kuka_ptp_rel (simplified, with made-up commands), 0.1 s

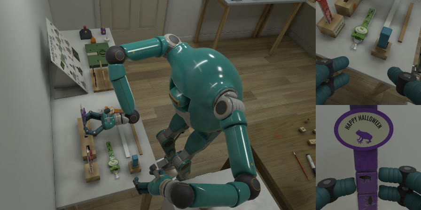R joints 125 26 -128 105 -161 103 55, 624 -77 119, 98 -22 -1, -22 -98 1, 21, tips 0 -21 129, 12 18 130, -12 17 130. L joints 52 75 -4 92 -64 89 -146, 504 300 172, 9 -70 -71, -99 -13 0, 47, tips 0 33 145, 12 -32 147, -12 -32 146. Torso joints 406. Base. Camera 759 628 1040, -42 -53 -74, -85 51 11

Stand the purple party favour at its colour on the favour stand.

R: PTP_REL {A1 -0.21, A2 -0.32, A3 -0.29, A4 -0.47, A5 0.05, A6 -0.25, A7 0.14}
R: GRIP(7.0)
L: PTP_REL {A1 0.05, A2 0.02, A3 0.01, A4 -0.03, A5 0.02, A6 0.03, A7 0.00}
L: GRIP(47.5)
